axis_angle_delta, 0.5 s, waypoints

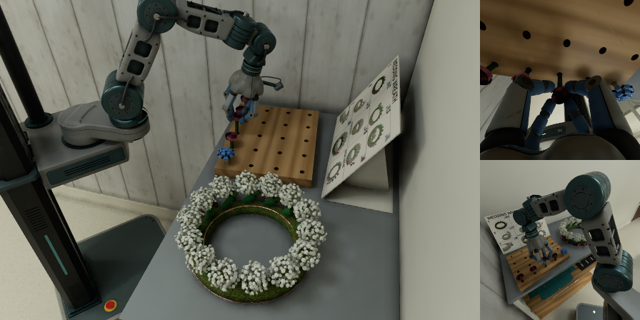R 492 -215 107, -23 15 -96, -95 -24 20, 32, tips 0 -26 157, 25 0 157, 0 25 156, -25 0 157. Base. Camera -19 -1117 796, 38 66 -65, 86 -51 -2

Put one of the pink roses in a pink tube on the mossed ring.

position: -9.2 -0.6 3.4; rotation: -0.55 0.35 -0.76 13.4; gripper: 1.7; thumb: 0.0 1.4 -0.6; index: -2.1 0.0 -1.0; middle: 0.0 -2.0 -1.0; ring: 2.1 0.0 -1.0
base: 0.0 0.0 0.0
